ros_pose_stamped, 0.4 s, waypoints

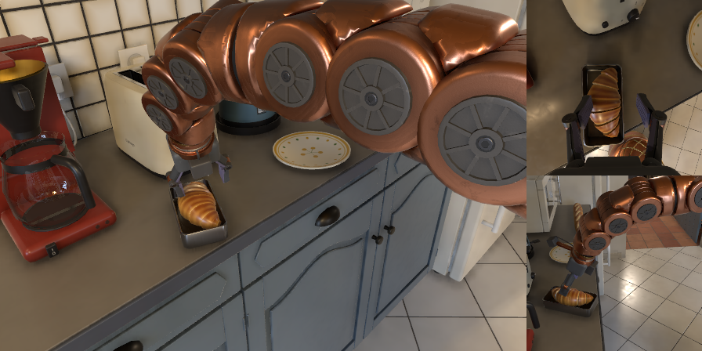R 634 550 74, 46 7 -89, 37 -92 12, 70. Camera 36 401 457, 85 5 -53, 4 -100 -4
pose: {position: {x: 0.6337, y: 0.5499, z: 0.0741}, orientation: {x: 0.951, y: 0.197, z: 0.239, w: 0.015}}
gripper: {position: 0.0705}

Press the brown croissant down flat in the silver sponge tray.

pose: {position: {x: 0.6294, y: 0.5578, z: 0.0661}, orientation: {x: 0.950, y: 0.201, z: 0.239, w: 0.016}}
gripper: {position: 0.0699}
